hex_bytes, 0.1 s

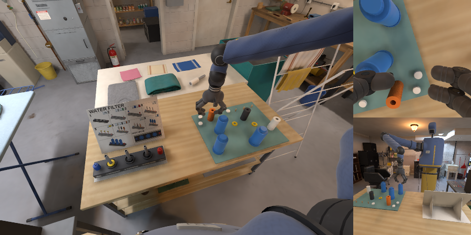R 194 646 613, 1 100 1, -100 1 8, 48, tips 0 -36 158, 15 35 160, -15 34 161. Head -9 48. Camera 878, 0 74 67, 100 0 0

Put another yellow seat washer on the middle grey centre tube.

76D6CF82E7E87FD7E5B05800800800800800800800800800800800
